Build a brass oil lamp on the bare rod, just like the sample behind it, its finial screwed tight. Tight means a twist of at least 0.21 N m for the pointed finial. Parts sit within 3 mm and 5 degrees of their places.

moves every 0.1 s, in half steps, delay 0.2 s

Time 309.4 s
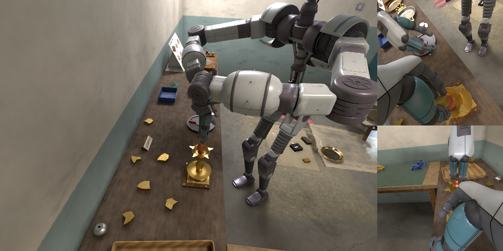C538 R539653469556581482468501405029t521524653i522592655m509554593e521593616 L522646421495593463486463408024t524468654i534424654m509423655e620572382

Lt498510499i500488500m500487499
Lt499506500i499491500m500492500
Lt499501500m500498500
hold
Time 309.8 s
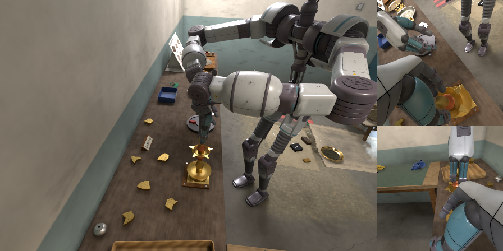C538 R539653469556581482468501405029t521524653i522592655m509554593e521593616 L522646421495593463486463408046t522477653i534411654m509409654e620572382

Lt500498500
hold
L500498500
hold
L500488500
L501472497
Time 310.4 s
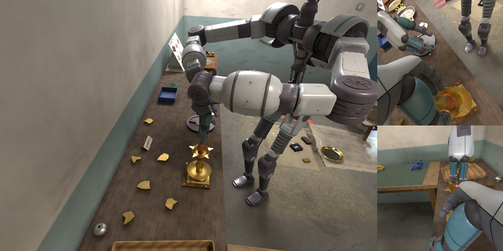C538 R539653469556581482468501405029t521524653i522592655m509554593e521593616 L522645421495593463486463408047t521476653i533408654m509408654e620572382

L499446489
L497426479
L495420456e508460494
L494426434500500500500e510462493
